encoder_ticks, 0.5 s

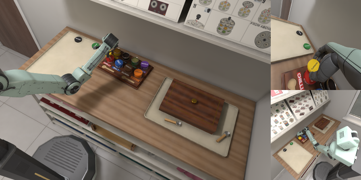R joints 23 37 82 34 -93 -46, 729 -136 101, 6 6 -100, 83 55 8, 53, tips 19 19 149, 31 91 150, 8 92 149, -13 51 69. Torso joints 645. Base. Camera -111 -641 1075, 53 17 -83, 38 -92 5
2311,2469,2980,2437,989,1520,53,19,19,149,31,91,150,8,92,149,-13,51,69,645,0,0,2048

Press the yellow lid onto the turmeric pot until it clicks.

2317,2608,2705,2441,1124,1448,39,19,25,148,31,87,150,8,90,149,-13,51,69,645,0,0,2048
